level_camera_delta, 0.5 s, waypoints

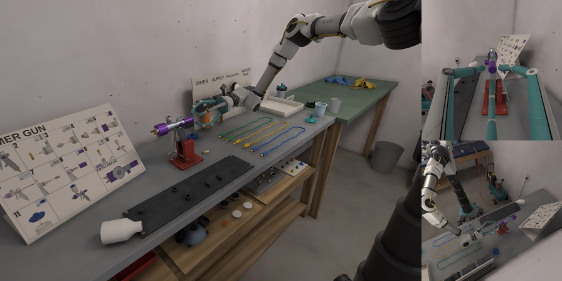R -63 342 874, -72 8 -69, -55 54 64, 37, tips 0 -24 199, 22 12 199, -22 13 199. Base. Camera 530, -1 46 89, 100 2 0

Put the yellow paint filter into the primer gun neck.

R514511508605474563499t500500500i500499500m500500500 B500500500
